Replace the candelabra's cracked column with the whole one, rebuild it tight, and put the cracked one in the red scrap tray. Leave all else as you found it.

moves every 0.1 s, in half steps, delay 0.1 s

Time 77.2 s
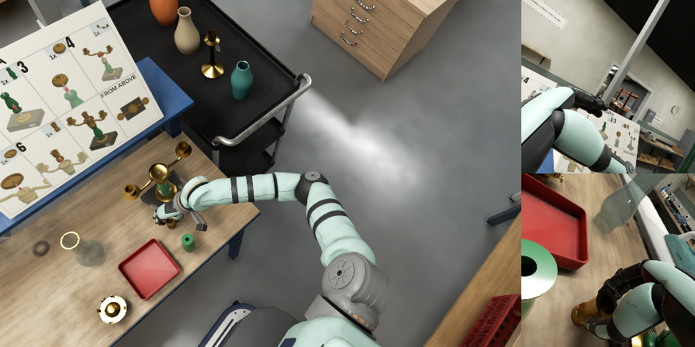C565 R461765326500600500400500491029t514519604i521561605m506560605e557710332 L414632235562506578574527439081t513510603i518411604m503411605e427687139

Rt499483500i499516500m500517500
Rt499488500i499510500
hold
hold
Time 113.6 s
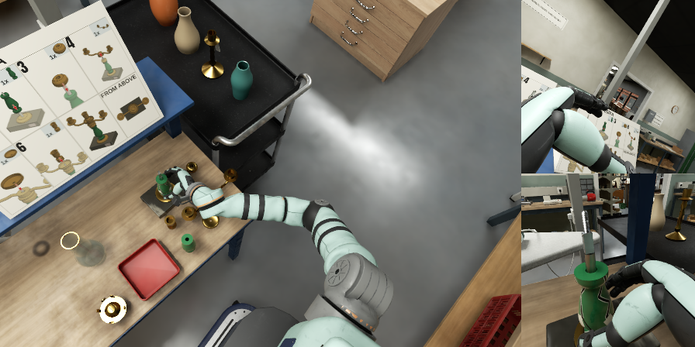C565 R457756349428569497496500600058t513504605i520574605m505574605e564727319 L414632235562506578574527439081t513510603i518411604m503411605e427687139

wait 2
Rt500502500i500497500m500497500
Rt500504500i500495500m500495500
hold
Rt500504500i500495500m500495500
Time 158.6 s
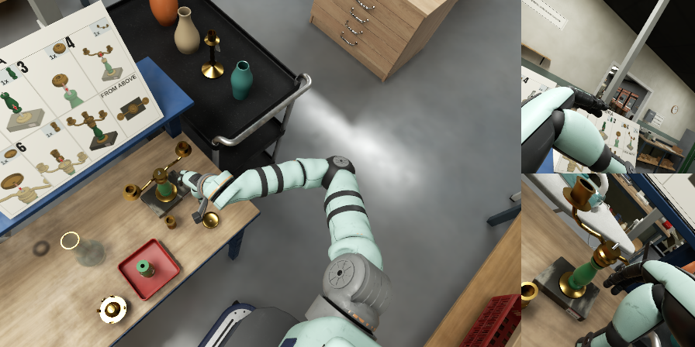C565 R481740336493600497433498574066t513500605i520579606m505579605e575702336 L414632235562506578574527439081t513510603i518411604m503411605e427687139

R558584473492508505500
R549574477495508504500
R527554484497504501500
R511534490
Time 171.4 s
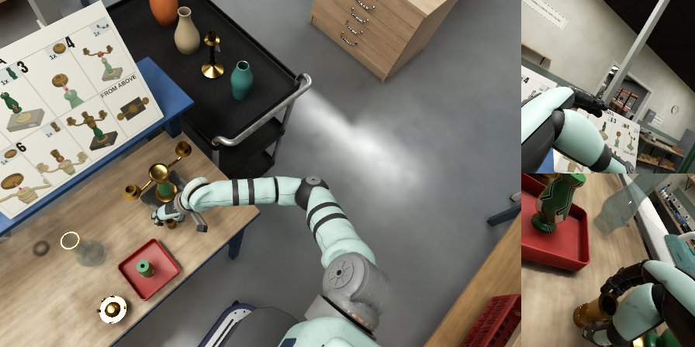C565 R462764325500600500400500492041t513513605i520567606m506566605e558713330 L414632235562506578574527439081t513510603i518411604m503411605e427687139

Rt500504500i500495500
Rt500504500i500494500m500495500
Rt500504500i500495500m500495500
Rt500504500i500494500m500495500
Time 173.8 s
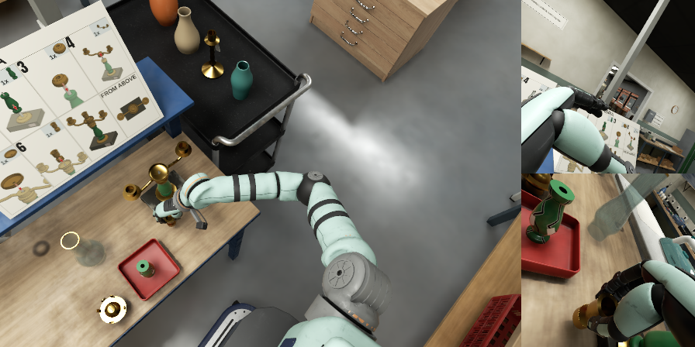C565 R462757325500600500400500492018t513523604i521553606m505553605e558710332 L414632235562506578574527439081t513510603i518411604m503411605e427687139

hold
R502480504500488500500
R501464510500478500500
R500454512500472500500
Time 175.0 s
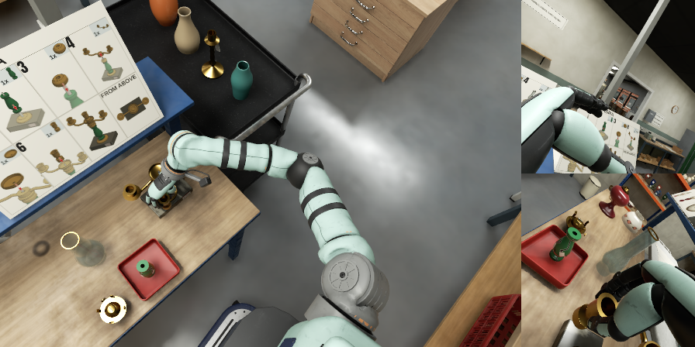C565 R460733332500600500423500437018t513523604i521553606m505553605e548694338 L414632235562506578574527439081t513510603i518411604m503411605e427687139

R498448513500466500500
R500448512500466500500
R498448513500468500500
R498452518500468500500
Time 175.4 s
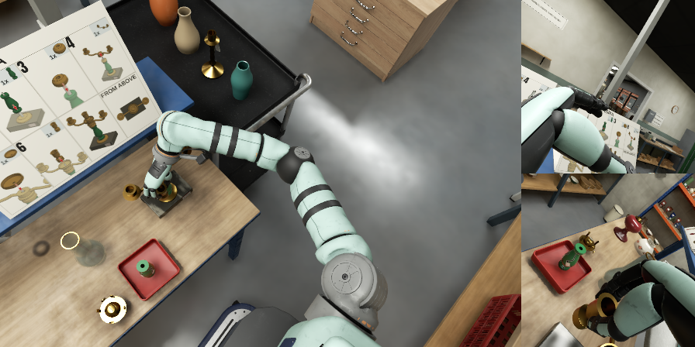C565 R459723334500600500439500421018t513523604i521553606m505553605e542689339 L414632235562506578574527439081t513510603i518411604m503411605e427687139

R497458527500466500500
R493468541501466498500
R489480553501470498500
R489490550502478501500
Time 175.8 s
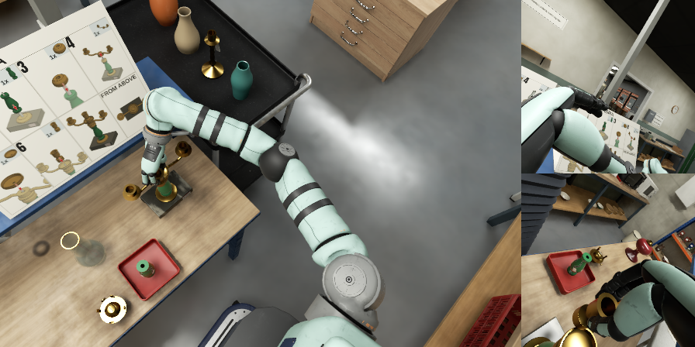C565 R458715342500600499461499408018t513523604i521553606m505553605e531681336 L414632235562506578574527439081t513510603i518411604m503411605e427687139

R492500538503486499500
R499500521
R504498505
hold
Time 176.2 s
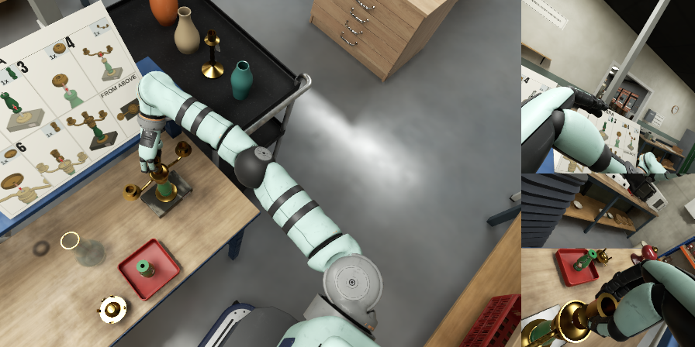C565 R455715349500600499470499405018t513523604i521553606m505553605e518674329 L414632235562506578574527439081t513510603i518411604m503411605e427687139

hold
hold
hold
hold
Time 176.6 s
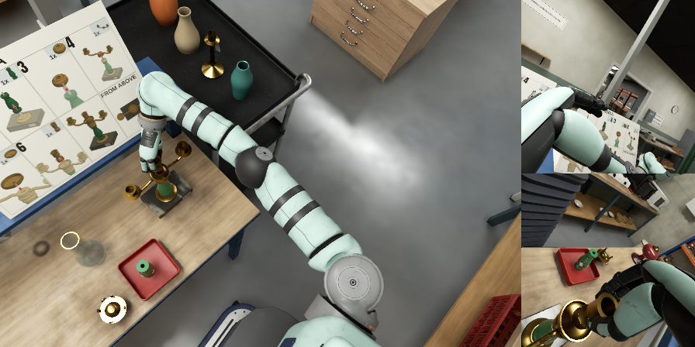C565 R456716349500600500470500405018t513523604i521553606m505553605e518674329 L414632235562506578574527439081t513510603i518411604m503411605e427687139

R505498496
R505498496
hold
hold
hold
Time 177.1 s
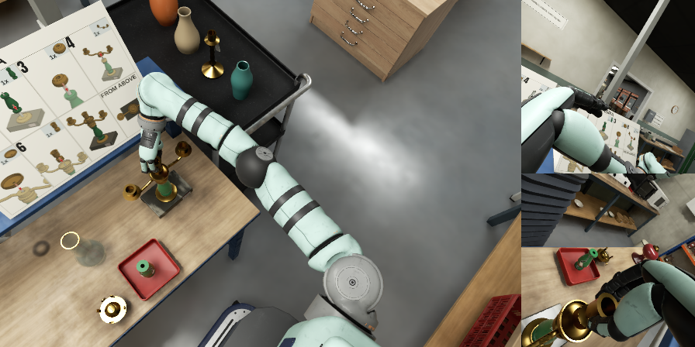C565 R456716349500600500469500405018t513523604i521553606m505553605e518675330 L414632235562506578574527439081t513510603i518411604m503411605e427687139

R504504498
R504510498
R504512498
R504508498
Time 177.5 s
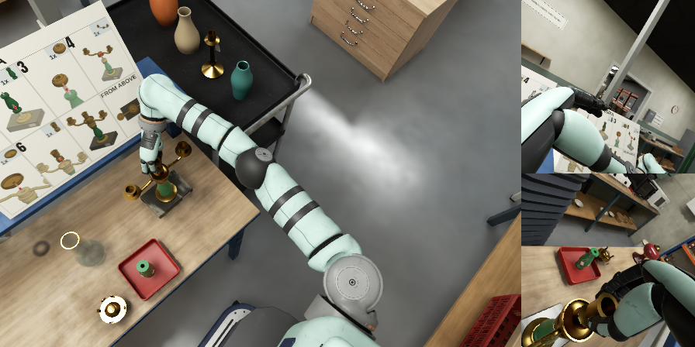C565 R456718349500600500470500405018t513523604i521553606m505553605e518675329 L414632235562506578574527439081t513510603i518411604m503411605e427687139

R504502498
R504498498
hold
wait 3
R506496499
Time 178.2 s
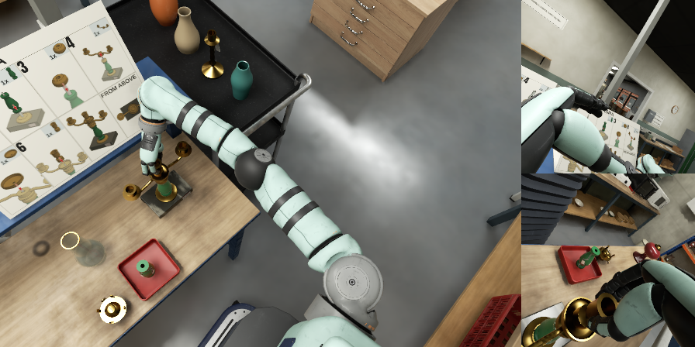C565 R456719349500600500469500405018t513523604i521553606m505553605e518676329 L414632235562506578574527439081t513510603i518411604m503411605e427687139

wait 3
R504500498
R504502498499502502500
R504500498499512502500
R506498499500524500500
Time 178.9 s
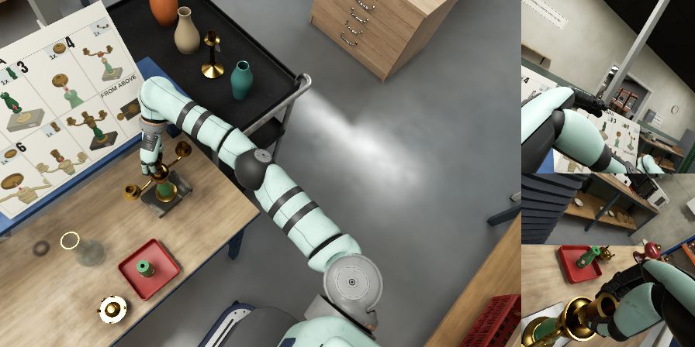C565 R455720349500600500468500405018t513523604i521553606m505553605e520678330 L414632235562506578574527439081t513510603i518411604m503411605e427687139

R506496499500542500500
R506498499500560500500
R506498499500578500500
R504496501499592502500
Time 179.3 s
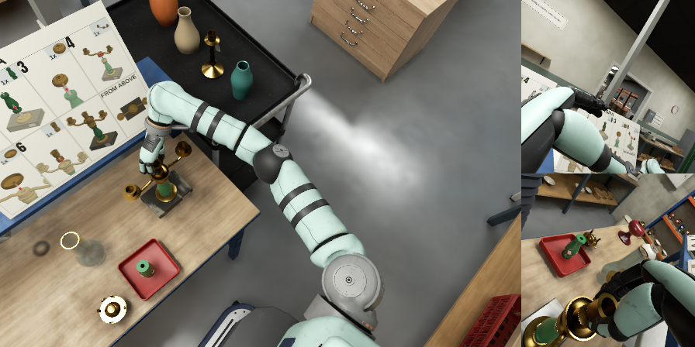C565 R456720349501600501436501423018t512523604i521553606m505553605e536683338 L414632235562506578574527439081t513510603i518411604m503411605e427687139

R504496501499598502500
R504498501499600502500
R504498501499600502500
R503496499499598502500
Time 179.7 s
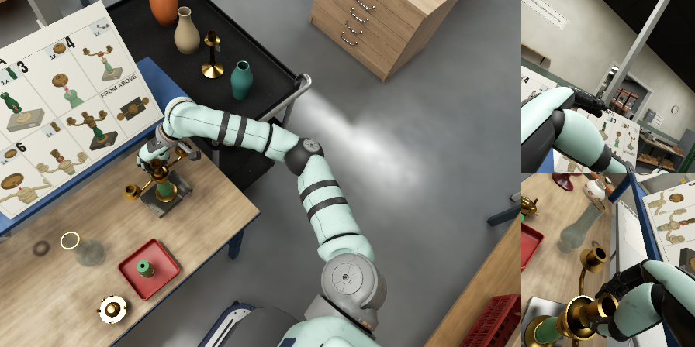C565 R456720349501600500401501487017t512523604i521553606m505554605e551681342 L414632235562506578574527439081t513510603i518411604m503411605e427687139

R503498499499598502500
R504498501502600501500
R503498499502600501500
R503498499500600500500
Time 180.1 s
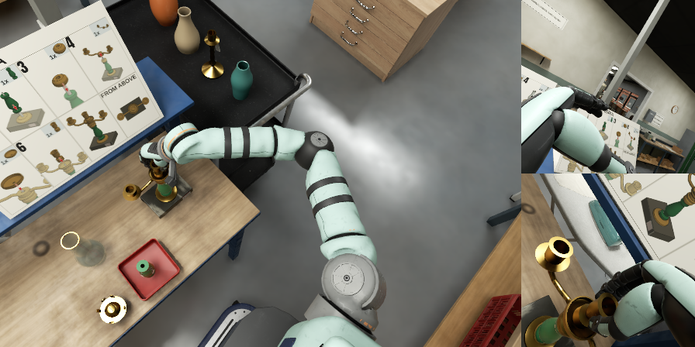C565 R456720349501600500418501557017t512524604i521553606m506554605e548677342 L414632235562506578574527439081t513510603i518411604m503411605e427687139

R504498501500600500500
R504498501501600498500
R504498498501600498500
R504498498501596498500
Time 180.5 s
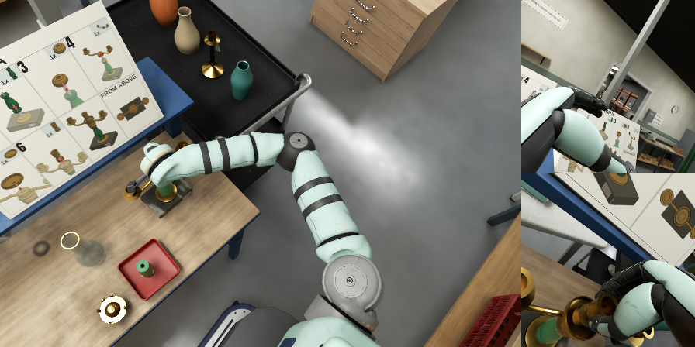C565 R456720349500600499479501598017t513523604i521553606m506554605e533674338 L414632235562506578574527439081t513510603i518411604m503411605e427687139

R503496499501578498500i497489496
R504496501501558498500
R506498499501548498500
R503500495501546498500e451438468
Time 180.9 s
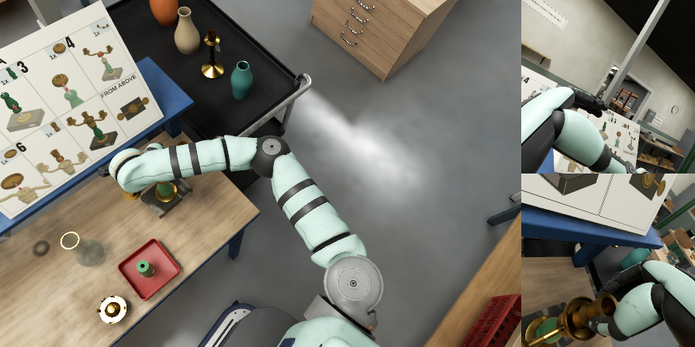C565 R456720349500600499533501595017t513523605i520553606m505553605e522670333 L414632235562506578574527439081t513510603i518411604m503411605e427687139

R503500495499550497500e436398448
R504500498498556499500e427402429 Le498498503
R503496499502544501500e446446441
R502494501502520501500
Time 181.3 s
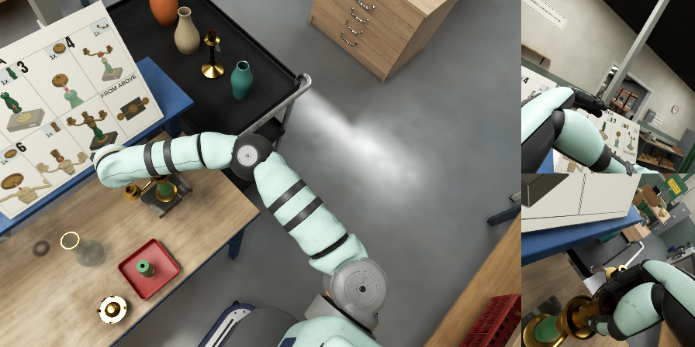C565 R456720349501600499562500578017t514524604i520554606m505553605e512653323 L414632235562506578574527439081t513510603i518411604m503411605e427687138

hold
hold
hold
hold
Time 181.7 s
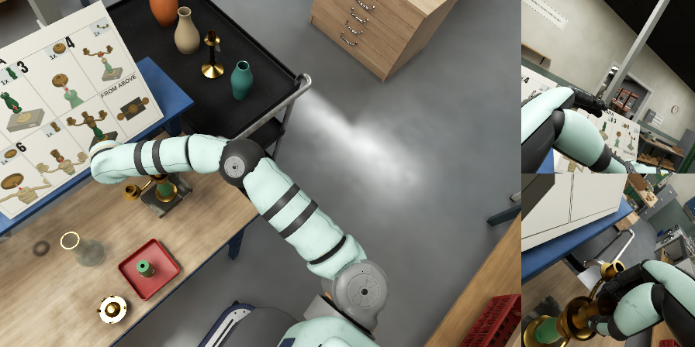C565 R456720349500600500569500572018t514523605i520554606m505553605e509651320 L414632235562506578574527439081t513510603i518411604m503411605e427687138

R504498498500498500500t501512497i499492498m500494498
R504498498500492500500t500504499i500498499m500498499
R504496498500472500500t500499500i500501500m500501500
R503496499500450500500t500498500i499501500m500501500e527482520
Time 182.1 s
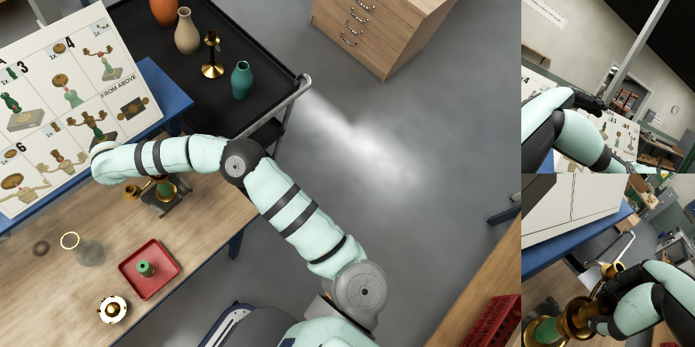C565 R456720349501600500565500576019t514523605i521555606m505554605e511650322 L414632235562506578574527439081t513510603i518411604m503411605e427687138

R503498499499428502500t499498500i499501500m500502500
R503498499499408502500t499497500i500502500m500502500
R503496499499400502500t499494500i500506500m500507500
R504496501499398502500t499496500i500506499m500507499
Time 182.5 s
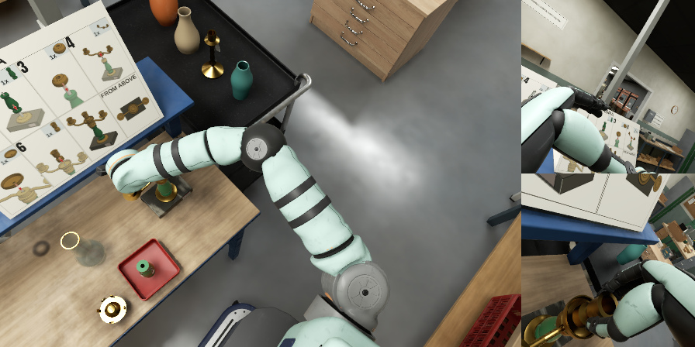C565 R456720349501600500521500598024t514521605i520557606m505556606e520647328 L414632235562506578574527439081t513510603i518411604m503411605e427687138

R503498502499398502500
R503498502499398502500i500501500m500501500
R504498501499398502500e574522529
R504498501499398502500i500499500
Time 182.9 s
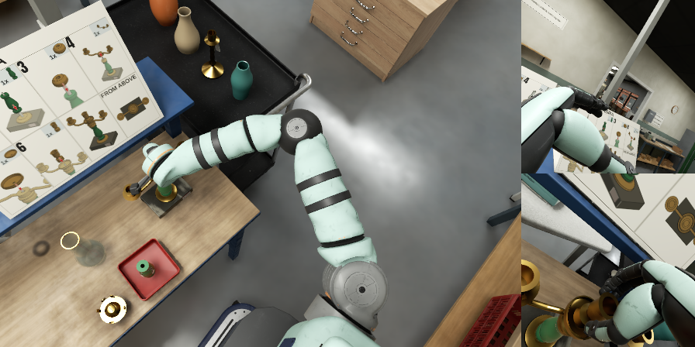C565 R456720349501600500446501584033t513517605i520563605m505563605e539650338 L414632235562506578574527439081t513510603i518411604m503411605e427687138

R503498502499402502500
R502498504499406502500
R502496504499408502500e520560510
R501496503499406502500
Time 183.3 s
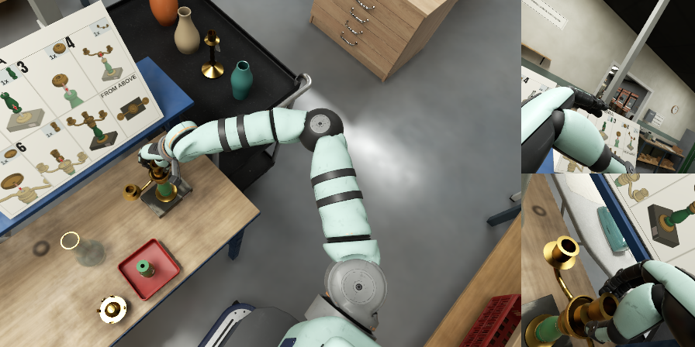C565 R456720349502600501403501524033t513517605i520562605m505562605e549655342 L414632235562506578574527439081t513510603i518411604m503411605e427687138

R503500502497402501500
R503500499497400501500
R501498498497398501500
R499496497497398501500e394542462
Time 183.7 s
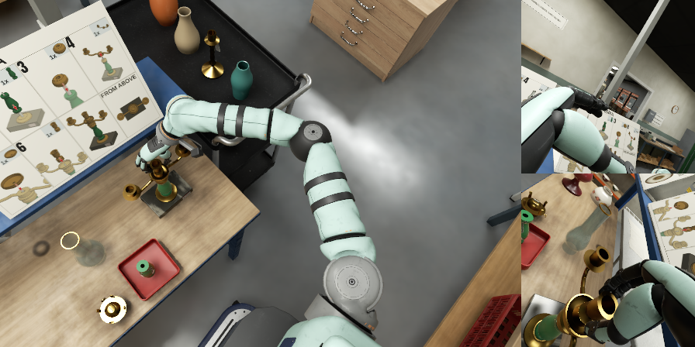C565 R456720350500600502412501452033t513517605i520562605m505562605e545669342 L414632236562506578574527439081t513510603i518411604m503411605e427687138

R501496496498408499500e384534448
R503502495499426497500
R504504493499452497500
hold
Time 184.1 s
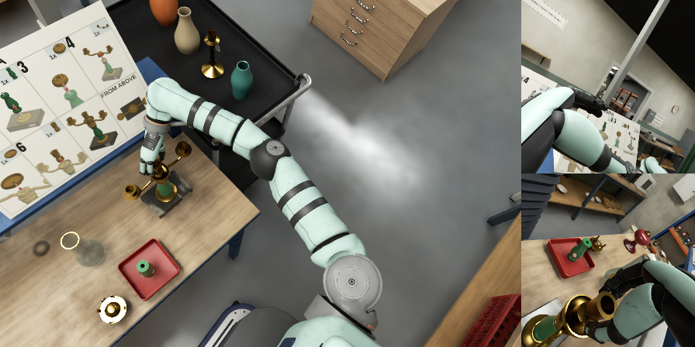C565 R455720350499600500465500406033t513517605i520562605m505562605e520674331 L414632235562506578574527439081t513510603i518411604m503411605e427687138

hold
hold
hold
hold
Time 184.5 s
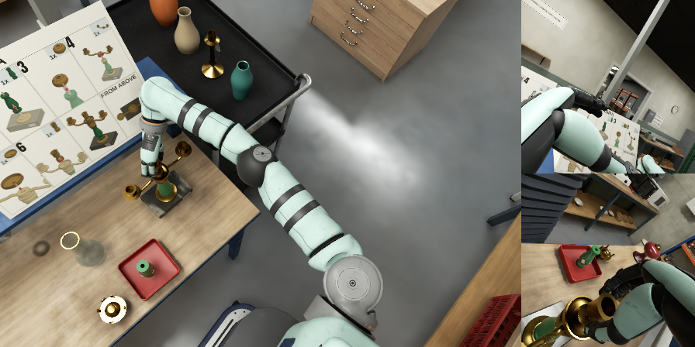C565 R456720349500600500469500405033t513517605i520562605m505562605e519674330 L414632235562506578574527439081t513510603i518411604m503411605e427687138

Rt500505500i500497500m500496500
Rt500506500i500495500m500495500e492508495
Rm500495500
Rt500505500i500495500m500495500
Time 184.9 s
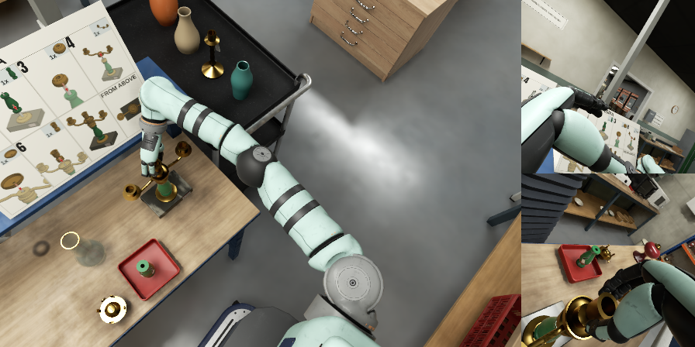C565 R455720349500600500469500405025t513521605i520558605m505558605e518675330 L414632235562506578574527439081t513510603i518411604m503411605e427687138

Rt500500499i500495500m500495500
Rt500499500m500495500
Rt500505499i500499500m500498499
Rt501513497i499497499m500496498
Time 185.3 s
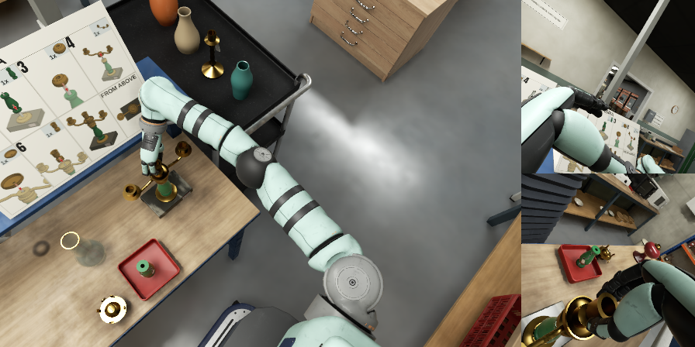C565 R456720349500600500469500405022t513521605i520555606m505555606e518675330 L414632235562506578574527439081t513510603i518411604m503411605e427687138

Rt502520495i499494498m500493497
Rt502519494i499493497m500492496
Rt502519494i499492497m500491496e492506495
hold
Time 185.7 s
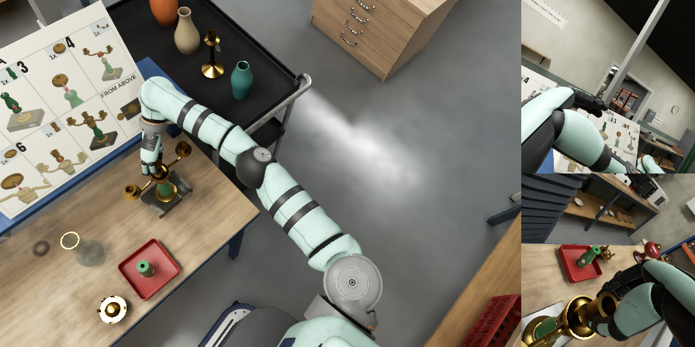C565 R456720350500600500469500405019t513524604i520555605m506555605e518676329 L414632236562506578574527439081t513510603i518411604m503411605e427687138

R505496496500504500500t502517495i499491498
R505496496500520500500t502514496i499493498m499492497
R507496497500542500500
R506496499500572500500t503516495
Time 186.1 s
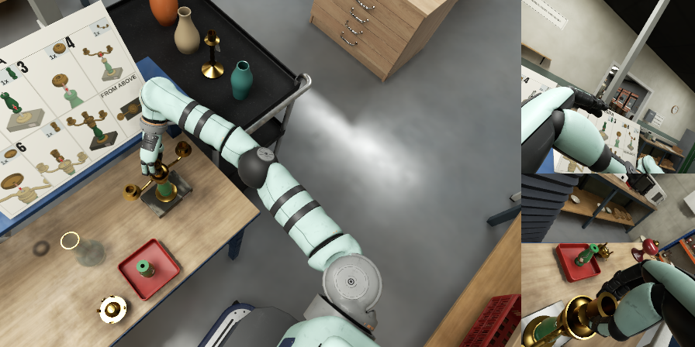C565 R455720349500600500463500407018t512523604i521554605m506554605e521678331 L414632235562506578574527439081t513510603i518411604m503411605e427687138

R506496499499596502500t503519494i498493498m499491497e605536540
R506496499499606502500
R504496501499606502500i499492498
R503496499499606502500t503518494
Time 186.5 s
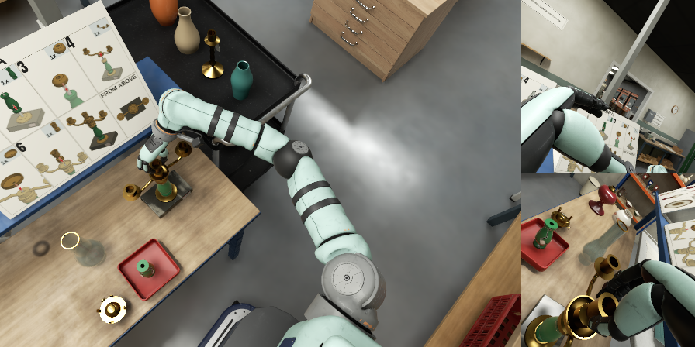C565 R456720349501600501414502449018t512524604i520555605m505555605e542684340 L414632235562506578574527439081t513510603i518411604m503411605e427687138

R503498499501606503500
R503498499501604503500
R503498499499604502500
R503498499499606502500
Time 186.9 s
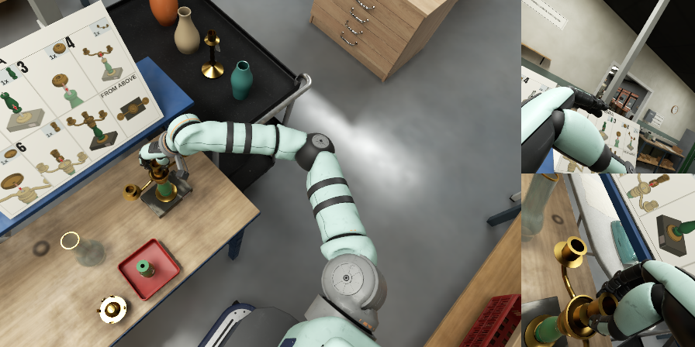C565 R456720349501600500403501525018t513524604i521555605m505555606e552679343 L414632235562506578574527439081t513510603i518411604m503411605e427687138

R503498499500606500500
R503498499501606498500
R503498499501606498500
R503498499501608498500t501516495i498491497m500490496
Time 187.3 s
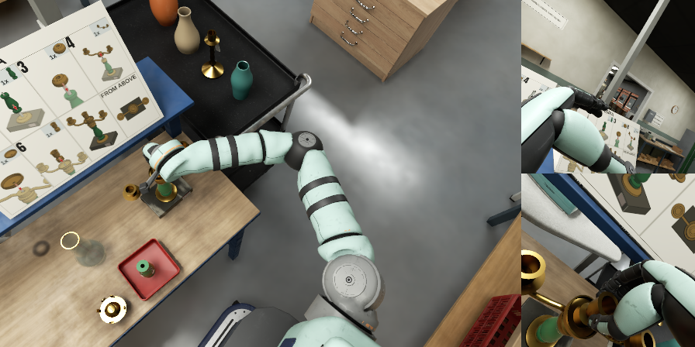C565 R456720349500600499459501591018t514525604i521555605m504555606e538675340 L414632235562506578574527439081t513510603i518411604m503411605e427687138

R503498499501598498500e418470468
R503496499504576498500
R504496501502556497500
R504496501501548498500
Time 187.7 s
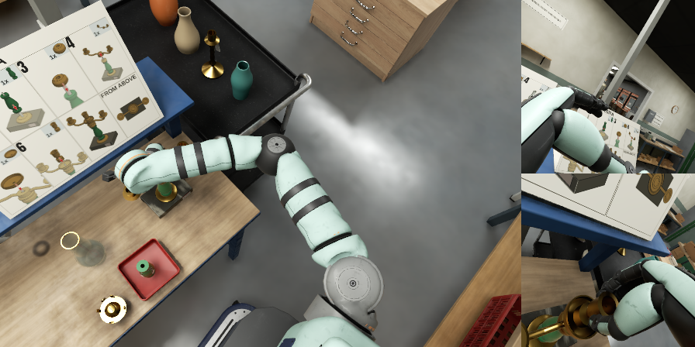C565 R456720349500600500523500597017t513525604i521555605m504554605e524669334 L414632235562506578574527439081t513510603i518411604m503411605e427687138

R504498498500546500500e456456472
R505502496498548499500e442408453
R507500497498556499500e429402430 Le499502502
R503494502502548501500e438438433
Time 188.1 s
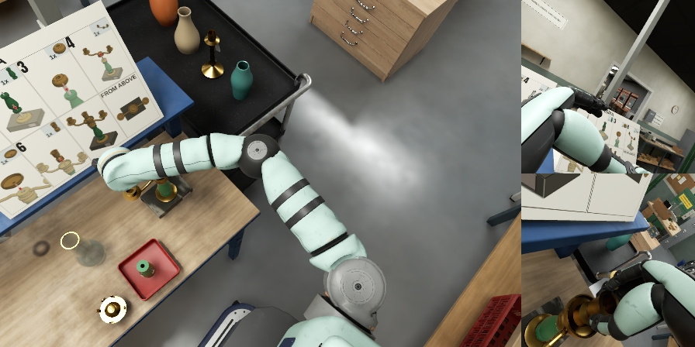C565 R456721349501600499552500586017t513525604i521555605m504554605e516659328 L414632236562506578574527439081t513510603i518411604m503411605e427687138

R501492503
R503494502500504500500
hold
hold
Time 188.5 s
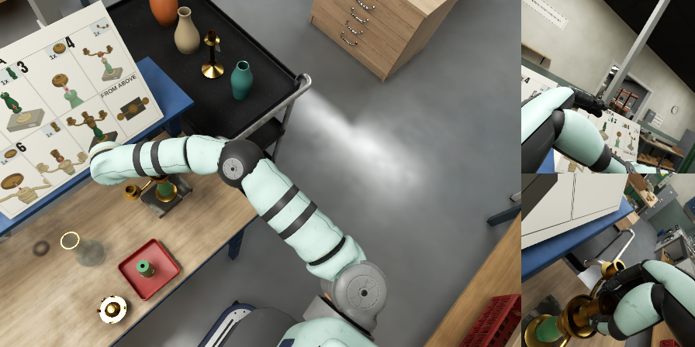C565 R456720349500600500569500572017t513525604i521555605m504554605e509651320 L414632235562506578574527439081t513510603i518411604m503411605e427687138

R504494501502498501500t500509498i499495499m501496498
R504496501502492501500t500501500i500501500m500501500
R504496501500472500500t500499500i500501500m500501500
R504496501500450500500t500499500i500502500m500502500
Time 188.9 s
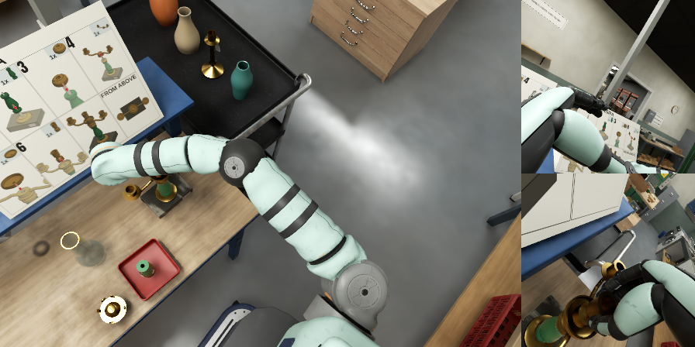C565 R456720349500600500567500574019t513524605i521555605m504554605e510650320 L414632235562506578574527439081t513510603i518411604m503411605e427687138

R504496501500426500500t500498500i500502500m500502500
R504496501500408500500t500498500i500503500m500503500
R504498501500400500500t499495500i500505500m500506500
R503498499499398502500i499504500m501505500
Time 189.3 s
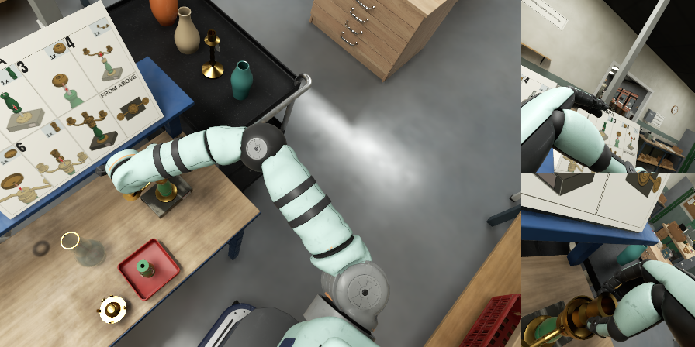C565 R456720349500600500511500599025t514521605i521559605m504558606e525647331 L414632235562506578574527439081t513510603i518411604m503411605e427687138

R503498499499398502500i499502500
R504498501499396502500
R504498501499398502500e572518528
R503498502499398502500
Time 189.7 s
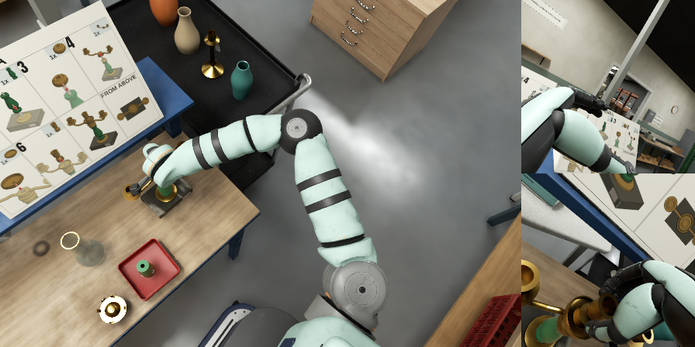C565 R456720349501600500438500579032t513517605i520562605m505562606e542651340 L414632235562506578574527439081t513510603i518411604m503411605e427687138

R503498502499400502500
R503498502499404502500
R502498504499406502500e517558511 Le500500500
R501498503499406502500
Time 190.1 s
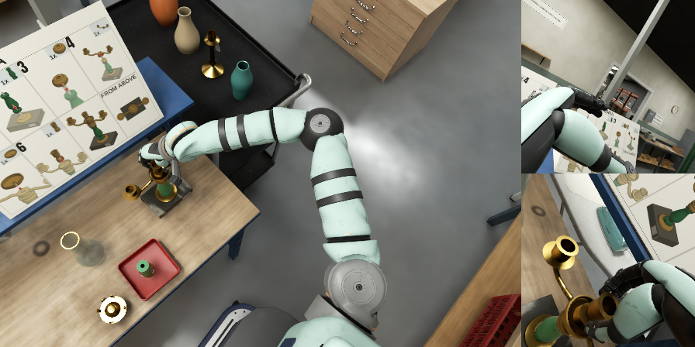C565 R456720349501600501401501516032t513517605i520562605m505562606e550658343 L414632235562506578574527439081t513510603i518411604m503411605e427687138

R502500501497402501500
R503500499497398501500
R502498497497396501500
R501496496499398502500e396548466
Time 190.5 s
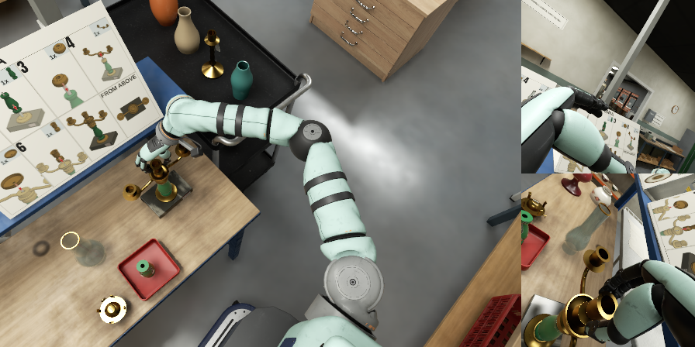C565 R456720350501600501417501444032t513517605i520562605m505562606e540670341 L414632236562507578574527439081t513510603i518411604m503411605e427687138

R501498496499408502500e387540450
R502502497499424497500
R503500495499452497500e410500444
R504498493
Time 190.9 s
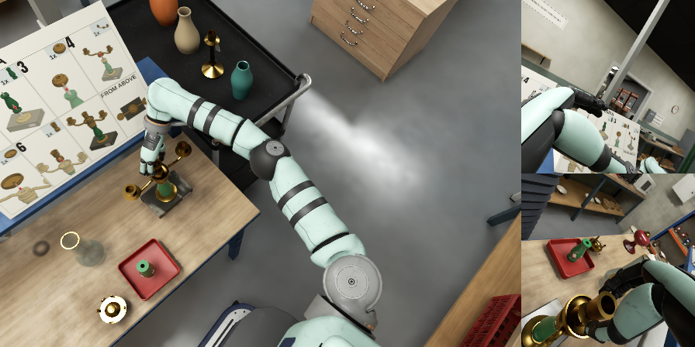C565 R455720350499600500462499408032t513517605i520562605m505562606e522675333 L414632236562506578574527439081t513510603i518411604m503411605e427687138

R508500495
R508498498501500498500
hold
hold
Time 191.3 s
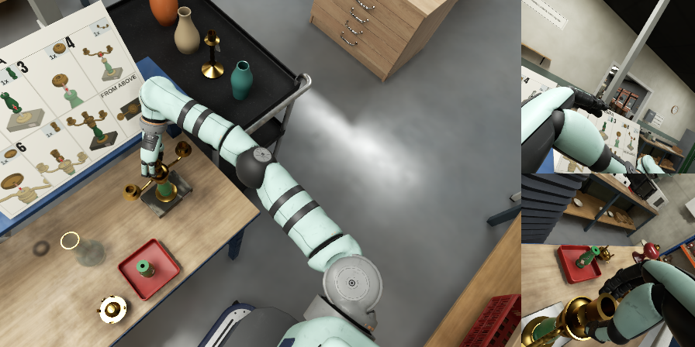C565 R456720349500600500469499405032t513517605i520562605m505562606e518675330 L414632235562506578574527439081t513510603i518411604m503411605e427687138

Rt500506500i500496500m500495500
Rt500507500i500495500m500494500
Ri500495500
Rt500506500i500495500m500494500
